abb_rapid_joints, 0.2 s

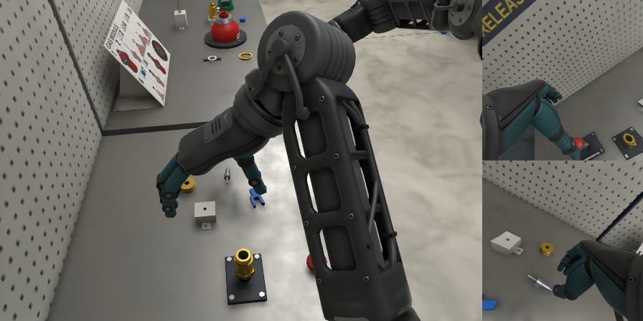R joints 6 73 -35 91 57 -26 30, 493 -491 948, 2 11 -99, 100 -10 1, 29, tips 16 25 124, 24 68 125, 6 68 125, -10 40 66. L joints 63 10 -51 108 29 -115 60, 509 -13 1300, 0 0 -100, -100 0 0, 96, tips 15 12 123, 21 -106 124, 4 -106 125, -13 -107 122. Torso joints 545. Base. Camera 486 322 1669, -3 -73 -69, -100 8 -5
T_ROB_R: MoveAbsJ [5.9,72.8,-35.0,91.0,57.3,-25.9,29.6], vmax, fine, tool0;
T_ROB_R: g_MoveTo 28.6;
T_ROB_R: Set_thumb [15.5,24.7,124.5];
T_ROB_R: Set_index [23.5,68.3,125.3];
T_ROB_R: Set_middle [6.2,68.3,125.2];
T_ROB_R: Set_ring [-10.0,40.4,65.6];
T_ROB_L: MoveAbsJ [62.8,9.9,-51.1,108.4,28.8,-115.2,59.8], vmax, fine, tool0;
T_ROB_L: g_MoveTo 96.0;
T_ROB_L: Set_thumb [15.1,12.0,123.1];
T_ROB_L: Set_index [21.1,-105.7,124.2];
T_ROB_L: Set_middle [4.0,-106.2,125.3];
T_ROB_L: Set_ring [-12.5,-106.9,121.6];
Set_torso [544.5];
Set_base [0.0,0.0,0.0];

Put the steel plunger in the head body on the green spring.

T_ROB_R: MoveAbsJ [6.3,71.2,-35.6,88.4,57.3,-25.2,28.2], vmax, fine, tool0;
T_ROB_R: g_MoveTo 28.5;
T_ROB_R: Set_thumb [15.6,24.8,124.5];
T_ROB_R: Set_index [23.5,68.4,125.9];
T_ROB_R: Set_middle [6.2,68.1,125.1];
T_ROB_R: Set_ring [-10.0,40.4,65.7];
T_ROB_L: MoveAbsJ [62.8,9.8,-51.2,108.4,28.8,-115.2,59.8], vmax, fine, tool0;
